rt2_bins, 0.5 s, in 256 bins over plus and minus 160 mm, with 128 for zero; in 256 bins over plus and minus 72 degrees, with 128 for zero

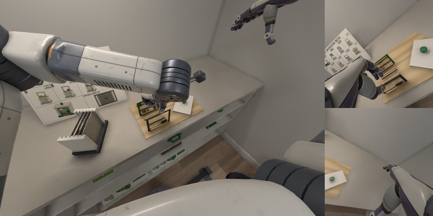R 480 -439 346, 0 0 -100, 100 0 0, 96, tips 15 -37 106, 21 130 107, 4 130 108, -12 131 104, -31 125 84. L 412 -82 140, 0 1 -100, -97 -25 0, 21, tips 15 -29 124, 24 -65 125, 6 -65 125, -10 -40 66, -22 -39 60. Base. Camera 126 -20 471, 64 -18 -75, -26 -96 0

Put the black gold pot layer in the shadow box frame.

0 128 128 128 128 128 128 0 128 128 128 128 128 128 128 128 128 128 128 128 128 128 128 128 128 107 127 128 128 222 128 125 128 129 131 128 128 131 128 128 128 128 128 128 128 128 128 128
